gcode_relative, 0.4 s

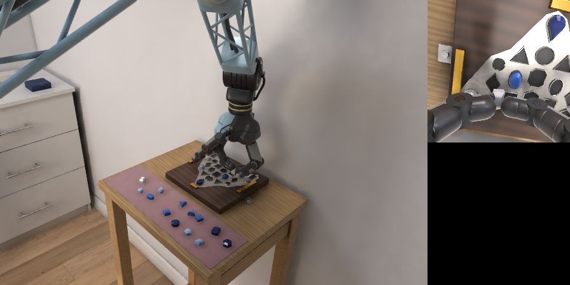R 836 26 928, 0 0 -100, -2 100 0, 5, tips 0 -15 158, 30 116 164, 0 13 160, -30 116 164. Camera 155 -405 1449, 70 53 -48, 61 -79 3

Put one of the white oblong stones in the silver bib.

G91 G1 X28.7 Y-32.0 Z-3.1 A-0.2 B0.1 C-6.4 S0.2
